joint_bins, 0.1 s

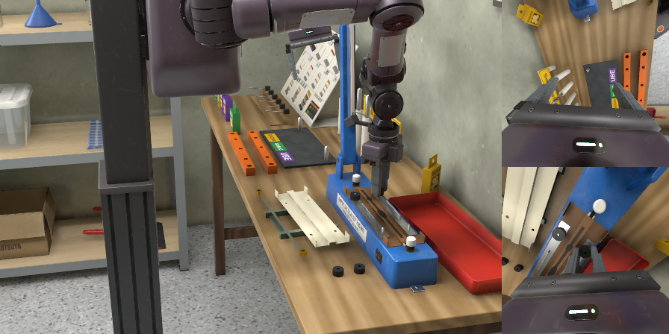R joints 96 10 -131 89 -50 7 -141, 461 -50 88, 0 0 -100, 76 65 0, 21. L joints 133 79 -131 127 -75 4 -150, 412 304 280, 19 -11 -98, -94 27 -22, 110. Torso joints 789. Base. Camera -105 -1372 726, 18 91 -38, 98 -20 -1

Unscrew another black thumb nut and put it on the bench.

129 129 129 130 128 128 129 0 128 128 128 128 128 128 128 255 128 128 128 128
